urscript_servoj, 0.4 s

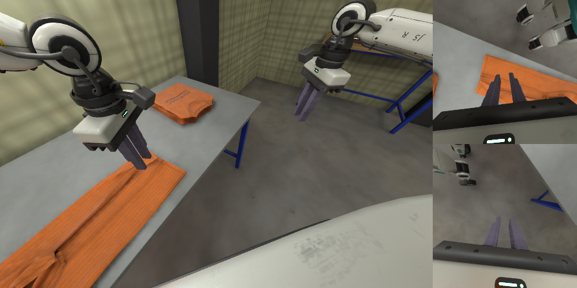R joints 119 69 -112 92 -80 95 -56, 453 -429 1024, 1 0 -100, 98 -21 1, 24. L joints 125 26 -116 106 -62 74 -42, 412 97 1024, 0 0 -100, -94 35 0, 24. Torso joints 372. Base. Head -17 49. Camera 144 -23 1338, 63 -20 -75, -30 -96 0
servoj([2.0729, 1.1996, -1.9477, 1.6085, -1.3913, 1.6516, -0.9814]) # right
rq_move(208) # right
servoj([2.1823, 0.4565, -2.0242, 1.8515, -1.0786, 1.2990, -0.7318]) # left
rq_move(207) # left
set_torso([0.372])
set_base([0.000, 0.000, 0.0000])
set_head([-0.3002, 0.8496])

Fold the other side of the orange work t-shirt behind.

servoj([2.0756, 1.2025, -1.9472, 1.6123, -1.3911, 1.6549, -0.9796]) # right
servoj([2.1844, 0.4580, -2.0231, 1.8549, -1.0769, 1.3001, -0.7298]) # left
set_base([0.098, 0.000, 0.0006])
set_head([-0.2989, 0.8503])
